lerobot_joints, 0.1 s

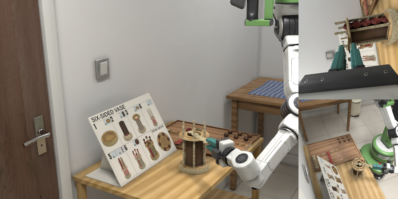R joints -117 42 84 43 -133 -101 31, 537 389 159, 79 -61 -1, -1 0 -100, 17. Torso joints 547. Base. Camera 29 1780 774, 47 -84 -28, -88 -48 -3
{"j1.pos": -116.5, "j2.pos": 41.7, "j3.pos": 84.1, "j4.pos": 42.6, "j5.pos": -132.9, "j6.pos": -101.0, "j7.pos": 30.8, "grip.pos": 18, "t1.pos": 546.7, "forward.pos": 0.0, "left.pos": 0.0, "turn_left.pos": 0.0}

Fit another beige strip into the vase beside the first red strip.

{"j1.pos": -116.5, "j2.pos": 41.3, "j3.pos": 83.9, "j4.pos": 43.0, "j5.pos": -132.8, "j6.pos": -100.8, "j7.pos": 30.7, "grip.pos": 18, "t1.pos": 546.7, "forward.pos": 0.0, "left.pos": 0.2, "turn_left.pos": 0.0}
